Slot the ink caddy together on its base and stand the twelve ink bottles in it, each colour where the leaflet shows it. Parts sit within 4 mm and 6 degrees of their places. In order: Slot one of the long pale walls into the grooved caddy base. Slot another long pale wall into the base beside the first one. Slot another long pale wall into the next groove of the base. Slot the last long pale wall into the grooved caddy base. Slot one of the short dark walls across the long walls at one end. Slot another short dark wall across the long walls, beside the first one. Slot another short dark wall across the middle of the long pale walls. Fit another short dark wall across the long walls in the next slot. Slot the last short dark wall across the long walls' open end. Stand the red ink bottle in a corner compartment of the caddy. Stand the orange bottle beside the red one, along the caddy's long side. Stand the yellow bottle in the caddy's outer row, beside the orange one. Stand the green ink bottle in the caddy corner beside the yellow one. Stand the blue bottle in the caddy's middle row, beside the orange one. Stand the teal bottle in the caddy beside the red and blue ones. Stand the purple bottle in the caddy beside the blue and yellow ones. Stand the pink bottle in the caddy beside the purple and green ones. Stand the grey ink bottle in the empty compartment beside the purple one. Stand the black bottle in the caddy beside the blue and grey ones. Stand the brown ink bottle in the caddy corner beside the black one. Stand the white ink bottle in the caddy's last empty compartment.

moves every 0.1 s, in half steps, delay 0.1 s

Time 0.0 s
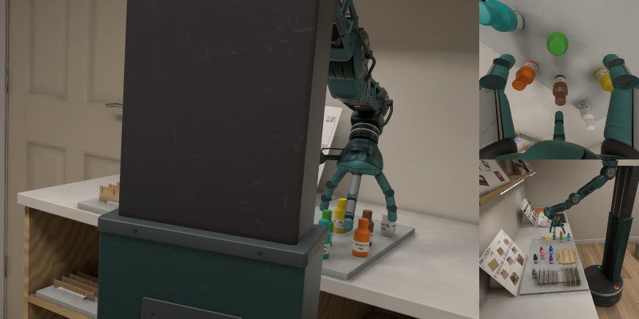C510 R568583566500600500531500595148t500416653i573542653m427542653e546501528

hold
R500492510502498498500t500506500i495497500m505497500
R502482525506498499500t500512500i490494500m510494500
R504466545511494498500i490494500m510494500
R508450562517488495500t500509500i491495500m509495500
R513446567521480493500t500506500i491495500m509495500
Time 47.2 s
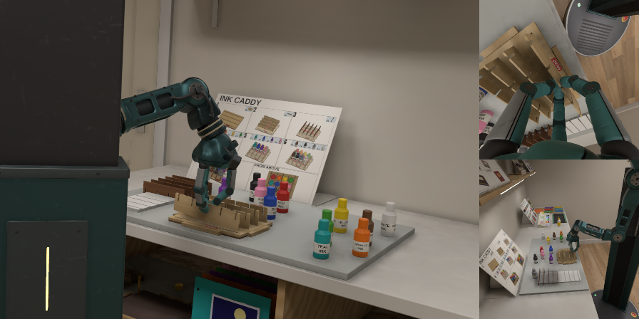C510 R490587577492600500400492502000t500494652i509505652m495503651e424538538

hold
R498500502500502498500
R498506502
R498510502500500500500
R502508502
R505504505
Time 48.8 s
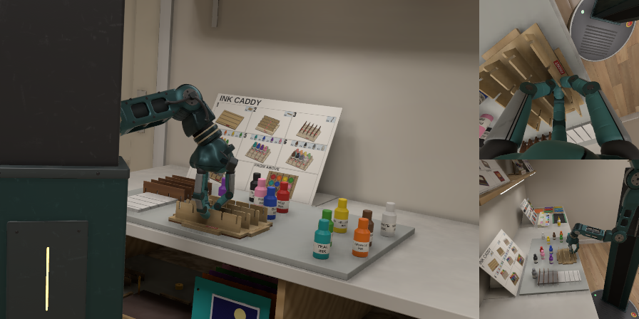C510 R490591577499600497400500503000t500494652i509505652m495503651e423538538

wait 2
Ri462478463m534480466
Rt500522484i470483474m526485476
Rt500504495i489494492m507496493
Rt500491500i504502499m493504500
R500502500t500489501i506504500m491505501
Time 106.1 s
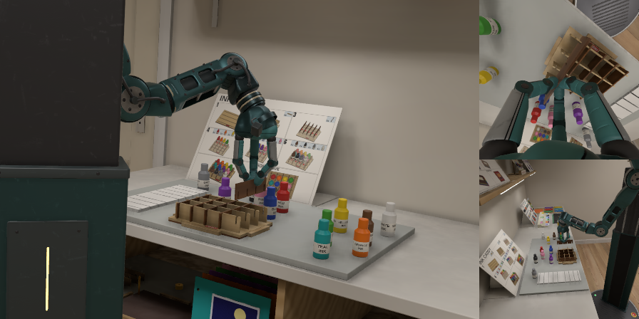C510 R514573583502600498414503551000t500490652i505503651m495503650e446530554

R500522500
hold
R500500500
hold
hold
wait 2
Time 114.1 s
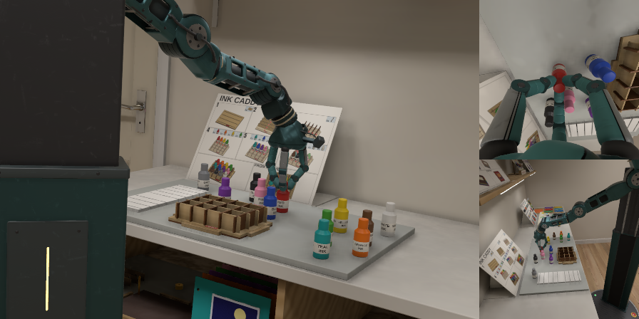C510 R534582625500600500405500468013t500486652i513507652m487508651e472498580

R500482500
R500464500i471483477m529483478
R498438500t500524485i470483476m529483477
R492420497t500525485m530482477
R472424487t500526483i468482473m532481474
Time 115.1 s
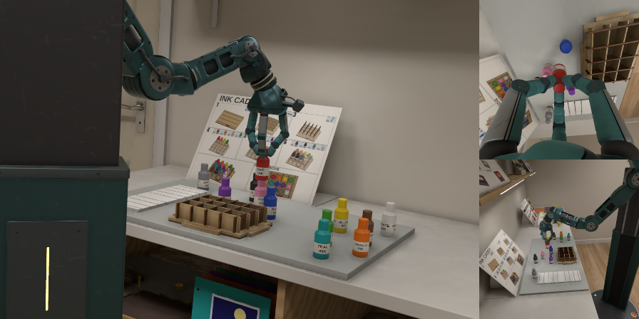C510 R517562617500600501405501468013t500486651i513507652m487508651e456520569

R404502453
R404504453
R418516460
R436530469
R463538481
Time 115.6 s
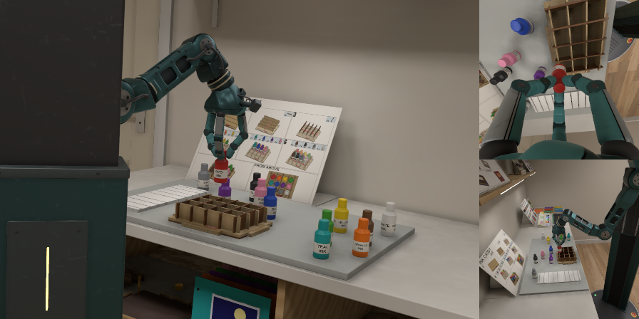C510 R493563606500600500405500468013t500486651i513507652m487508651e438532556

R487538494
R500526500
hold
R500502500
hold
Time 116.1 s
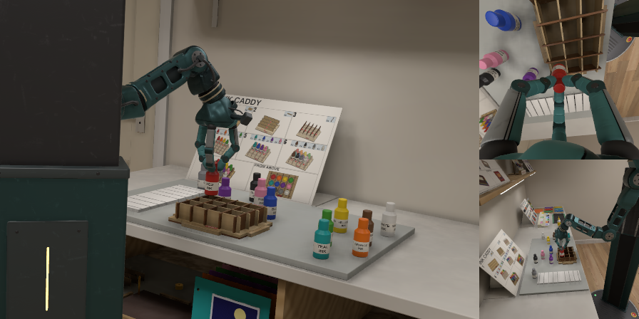C510 R490570604500600500405500468013t500486651i513507652m487508651e433534552

hold
hold
hold
R500504500
R500510500
R500518500
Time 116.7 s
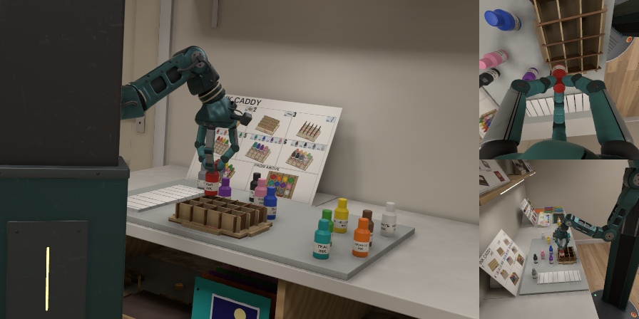C510 R490570604500600500405500468013t500486651i513507652m487508651e433534552

R500524500500500498500
R498530500
R498532500
R500528500
R500522500
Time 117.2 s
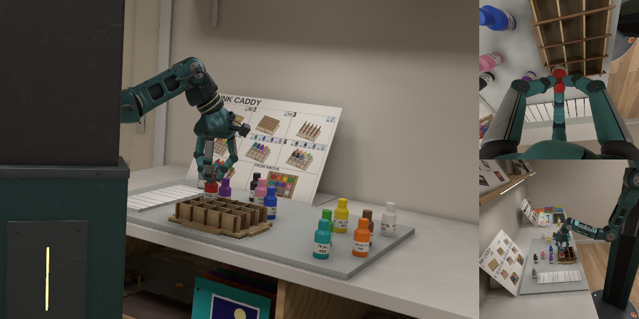C510 R490577604500600500405500468013t500486651i513507652m487508651e432535550

R500514500
R500508500
hold
hold
hold
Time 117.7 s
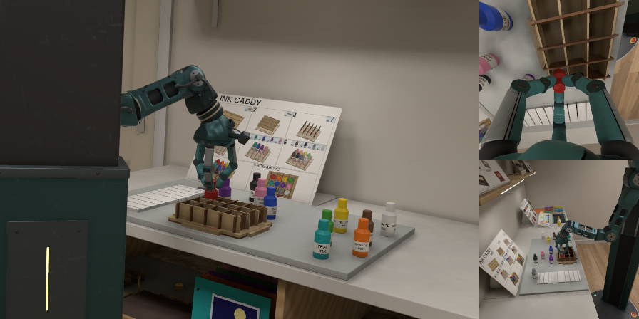C510 R490580604500600500405500468013t500486651i513507652m487508651e431535549

Rt500516491i479488486m520488487
Rt500499500i499500500m501500500
Ri501500500m499500500
Rt500499500i501501500m499501500
Rt500499499i501501499m499501499
Rt500498499i501501499m499501499
hold
Rt500499500
hold
Rt500499501i502501501m499500501
R500498500t500498501
Ri502501501m499501501
R500488500
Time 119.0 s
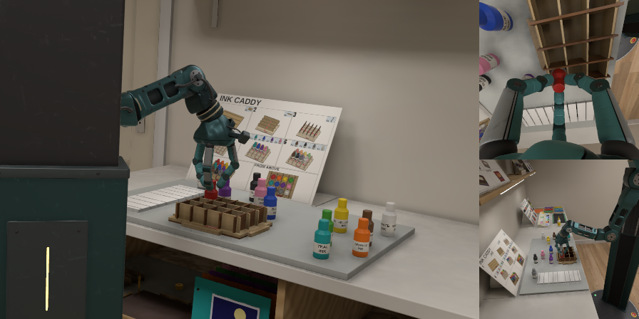C510 R490580604501600500405500468023t500480652i517510652m483510652e431535549

R500472500
R509454495t500498500i502501500m498501500
R523442486500504500500
R546446469500506502500
R569464453498510502500
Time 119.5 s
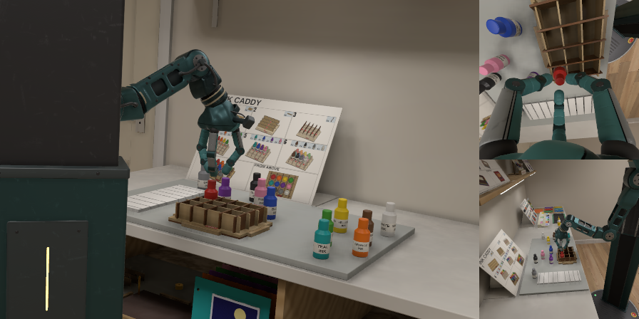C510 R493570602501600500405501470027t500478652i519511652m481511652e433535551

R585480441498512500500
R590486438500512500500
R589484440500512500500
R587482440500512500500
R587484440500512498500
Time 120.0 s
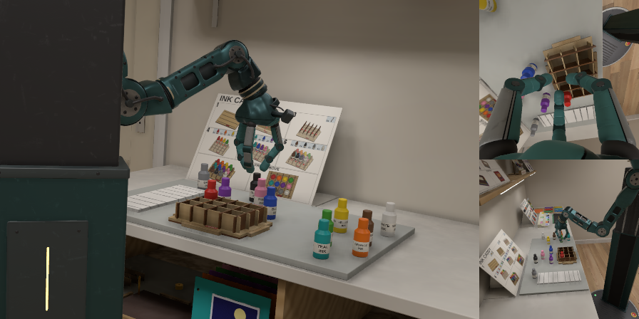C510 R515565587499600500402499480028t500478652i519511652m481511652e445531551

R587484440500512498500
R589484440498512498500
R589482440500512500500
R587484440500512500500
R587484440500514498500
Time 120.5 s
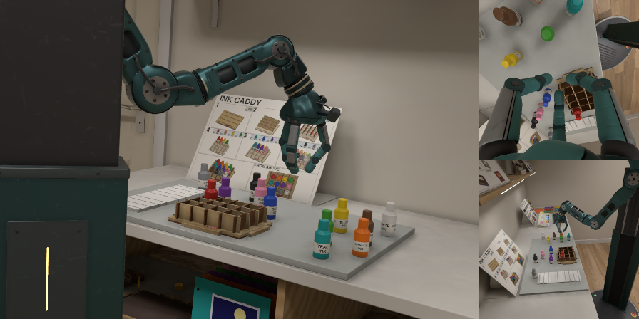C510 R539560571499600500400499491028t500478652i519511652m481511652e461524549

R587484442498514498500
R589482442500512498500
R585482443500510498500
R578484446500510498500
R562492458500510498500
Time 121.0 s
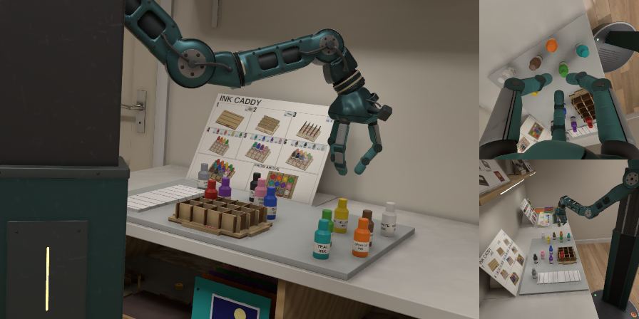C510 R561556555499600500400499502028t500478652i519511652m481511652e478511544

R542500471
R521506485498504498500
hold
R502500500
hold
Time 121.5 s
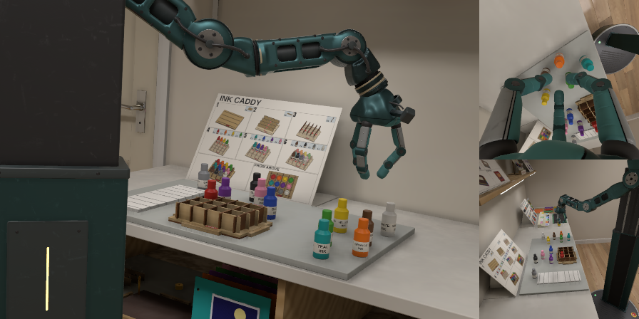C510 R569556550500600500400500506028t500478652i519511652m481511652e486501542

hold
R498504500
R498516500e500516500
R500534502e500530500
R500548502e502540500
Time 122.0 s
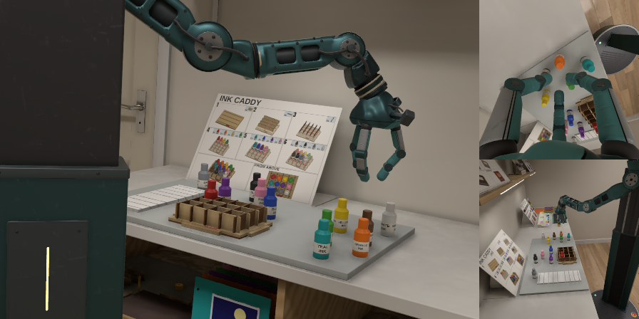C510 R569559550500600500400500506028t500478652i519511652m481511652e486502542

R500548500e500542500
R500542500e500540500
R500538500e500540500
R500538500e500540500
R500538500e500540500
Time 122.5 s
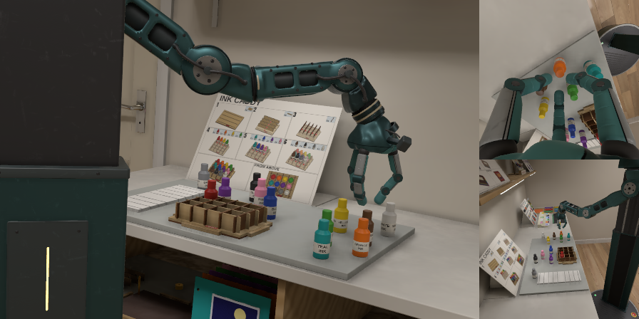C510 R569571550500600500400500506028t500478652i519511652m481511652e486513542

R500528500e500540500
R500514500e500526500
hold
hold
R498500500
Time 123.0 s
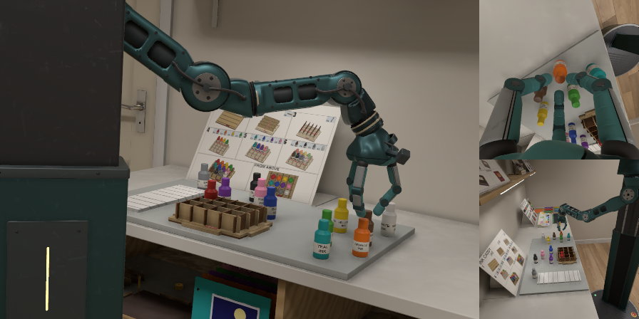C510 R570575550500600500400500506028t500478652i519511652m481511652e486521542

hold
hold
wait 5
R498514500
R496528499502498502500t500502500i498499500m501499500
R496534499t500504500i496498500m503498500
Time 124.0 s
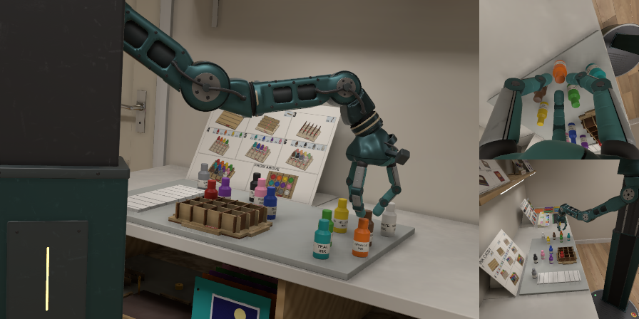C510 R569576550500600500400500506028t500478652i519511652m481511652e486521542

R500528500t500504500
R500518500t500504500i496497500m503498500
Rt500504500i496497500m503498500
Rt500504500i496497500m503498500
Rt500499500i499500500m503498500
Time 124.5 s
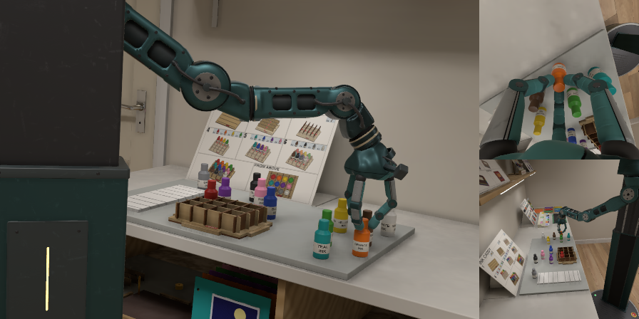C510 R569582550499600500400499505018t500483652i515509653m485509652e486520542

Rt500506497i492495495m507496496
Rt500519490i477486484m522487486
Rt500529482i466480471m532481473
Rt500523486i472484479m526485480
Rt500522487m526485481
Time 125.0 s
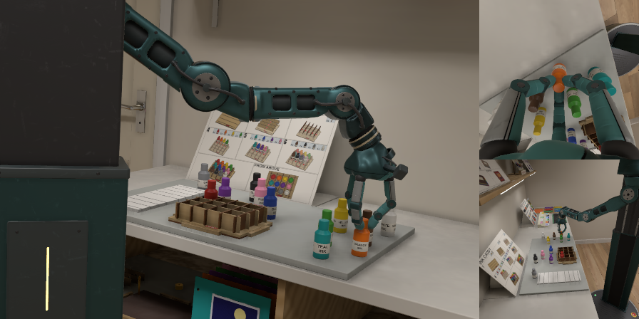C510 R569582550499600500400499505013t500485652i512507652m487507651e486521542

Ri473484480m525485482
R500496500
R500482500
R500464500
R500440498
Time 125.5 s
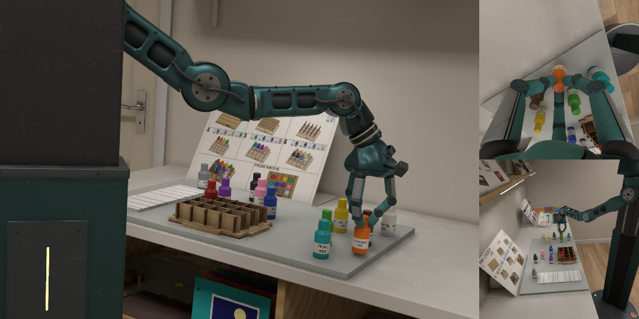C510 R569580550499600500400499505013t500485652i512507652m487507651e486521542

R498420500
R486408508t500524486i471483478m527484480
R470414521500500500500t500527483i468481474m530482476
R447440538t500529481i465479470m533481472
R424470552t500531479i464479467m534480469
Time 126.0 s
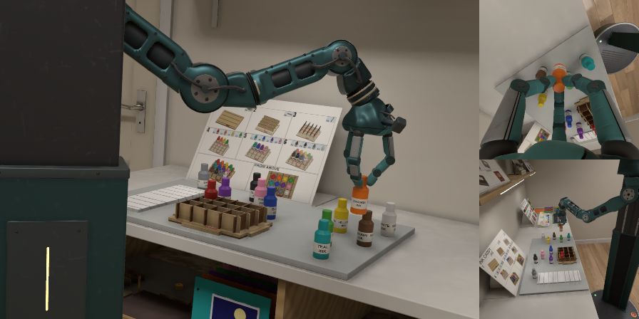C510 R565559552501600501400501506013t500485652i512507652m487507651e486521543

R413494558
R411504560i464479468m534480470
R413508560
R413508560500500500500
R413510560
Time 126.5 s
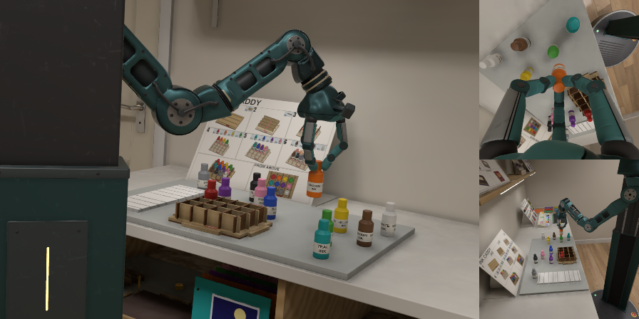C510 R543558568501600500400501506013t500485651i512507651m487507651e473534550

R411510560
R411508560
R413506560
R413506558
R413508558
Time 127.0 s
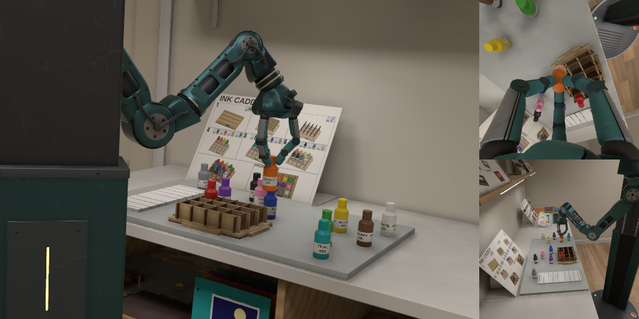C510 R520560583501600500400501506012t500485651i512507651m487507651e459542557

R415508559t500528482i467480472m531481474
R417508557t500527482i468480473m530482475
R431522547502500500500t500522487i474483480m525485482
R450536534i474483480m525485482
R473540518i474483480m525485482
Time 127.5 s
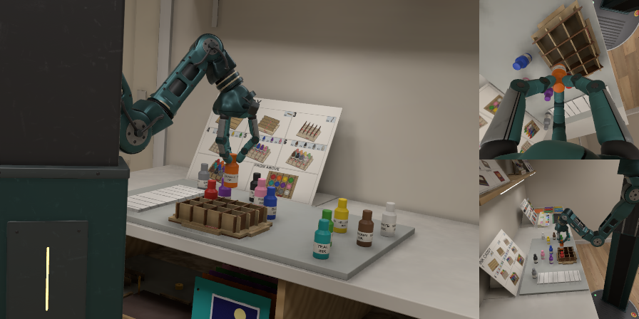C510 R500564598502600501400502506013t500485652i512507652m487507651e446547561

R491534507i474483480m525485482
R500520500i474483480m525485482
Ri474483481m525485482
Ri474483481m525485482
R500500500i474483481m525485482
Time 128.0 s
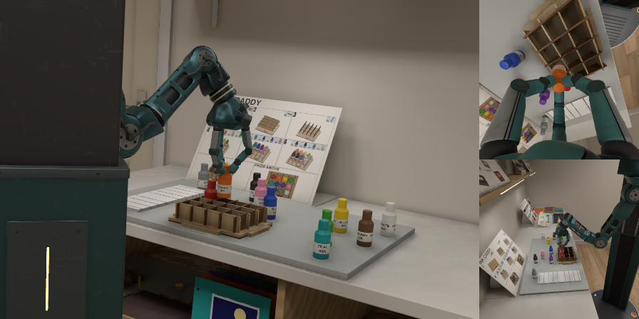C510 R498570599501600501400501506013t500485652i512507652m487507651e442549559

Ri474483480m525484482
Ri474483480m525484482
Ri474483480m525484482
Ri474483480m525484482
Ri474483480m525484482
Ri474483480m525484482
Ri474483481m525484482
R500504500498500500500i474483481m525484482
R502510502i474482481m525484482
R502518502i474482480m525484482
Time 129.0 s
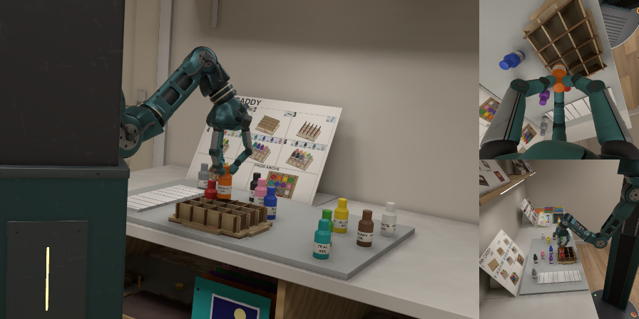C510 R498570599501600500400501506013t500485652i512507652m487507651e442549559

R500524500i474482480m525484482
R500530500i474482480m525484482
R500532500i474482480m524484482
R500530500i474482480m524484482
R500524500i474482480m524484482
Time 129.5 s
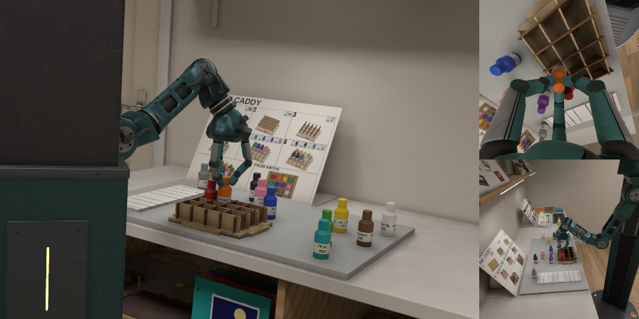C510 R498577599501600500400501506013t500485652i512507652m487507651e440550557

R500514500i474482480m524484482
R500506500i474482480m524484482
Ri474482480m524484482
Ri474482480m524484482
Ri474482480m524484482
Ri474482480m524484482
Rt500518490i480486486m519487487
Rt500506497i493495496m507495496
Rt500499500i501500500m499500500
Rt500499500
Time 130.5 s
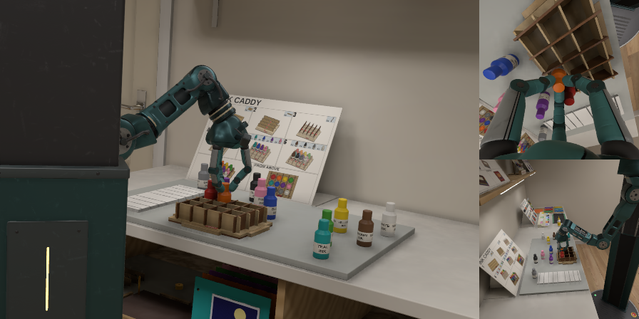C510 R498580599501600500400501506015t500484652i513508652m486508651e439551556

Rt500499500i501501500m499501500
Rt500498500i502501500m499501500
hold
Rt500499499m499501499
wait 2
Ri501501500m500500501
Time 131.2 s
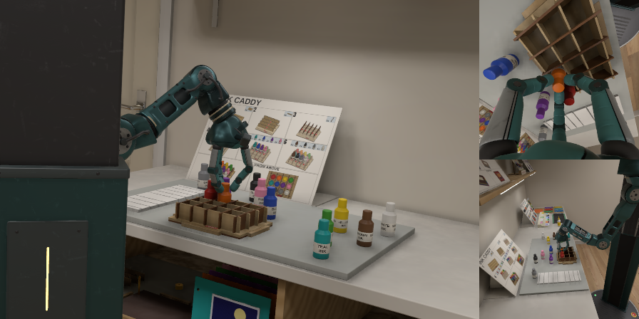C510 R498580599501600500400501506021t500481651i516509652m484509651e439551556

R500498500t500499501m499500501
R500494500i502501500m499501501
R500478500t500499501
R504462499t500498501i502501500m498501501
R523452496500498500500t500498500
R550454494500494502500
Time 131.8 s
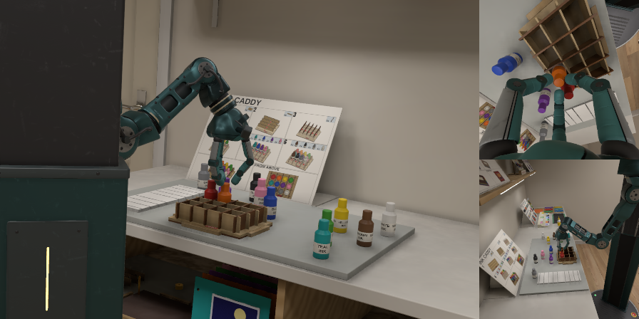C510 R499575599501600501400501505025t500479653i518510652m482510652e440550558

R581472491500492502500
R604496487500490500500
R612508485500488500500
R612508485500488500500
R612508487500488500500
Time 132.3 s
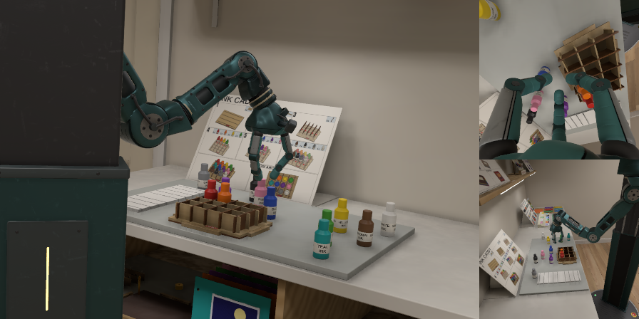C510 R522571596500600500400500497027t500478652i519511652m482511653e455543561

R612508487500488498500
R612510487500488498500
R612510487502488498500
R606508488502490498500
R593508489500492498500
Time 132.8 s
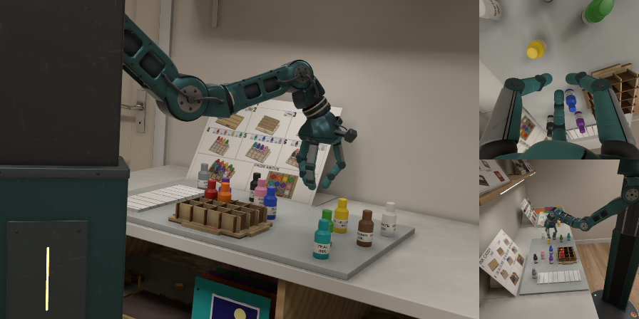C510 R552573592499600500401499486027t500478652i519511652m482511653e474528561

R568510491500492498500
R543512497
R520510499
R506504501
hold
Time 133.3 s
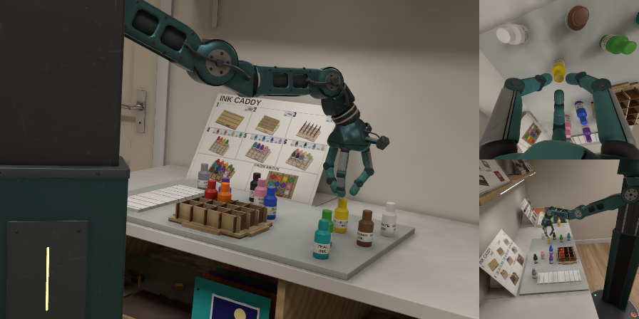C510 R565575591499600500402499482027t500478652i519511652m482511653e487510562

hold
hold
hold
hold
R500514500
R500528500t500502500i498499500m503499500
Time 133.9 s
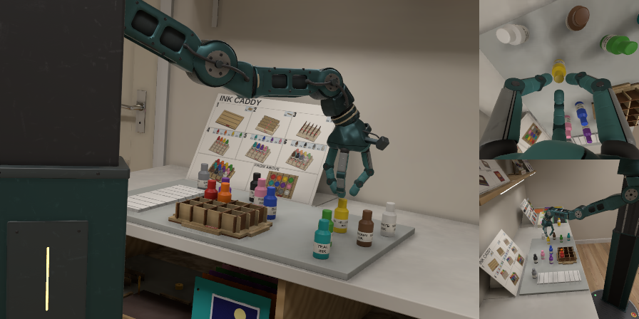C510 R565576591499600500402499482027t500478652i519511652m482511653e487510562

R500534500t500504500i496498500m504497500
R500528500t500504500
R500516500t500504500i496498500m505497500
R500506500t500504500i496497500m505497500
Rt500505500i496497500m501500500
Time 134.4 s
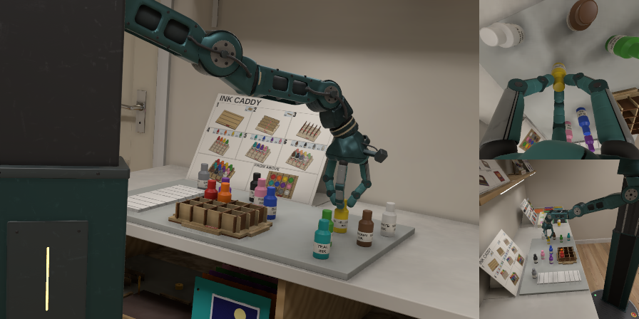C510 R565582591499600500402499482019t500482652i515509652m486508653e489505563

Rt500506497i492495495m509495495
Rt500518490i477487484m524486483
Rt500523486i471483478m530483477
Rt500522487i472484479
Rm528484479
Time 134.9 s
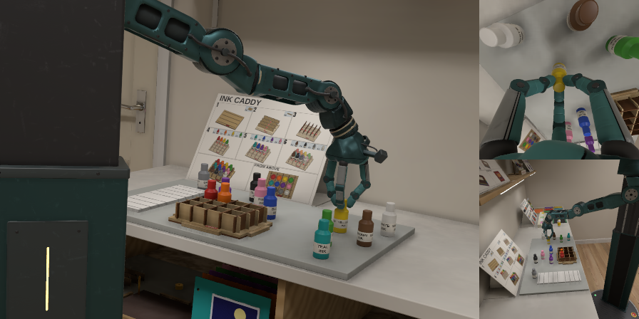C510 R565583590499600500402499482013t500485652i513508652m488507652e490504563

hold
Rt500521488
R500496500
R502482500
R500464500
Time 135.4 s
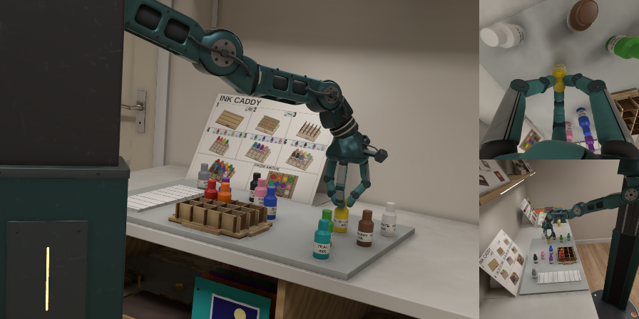C510 R565582591499600500402499482013t500485652i513508652m488507652e489505563

R498438500
R492422501
R471424501500502500500t500524485i469483476m531482475
R447438503500506500500t500527482i465480470m535480469
R420462505500510502500t500529480i464479467m537479466
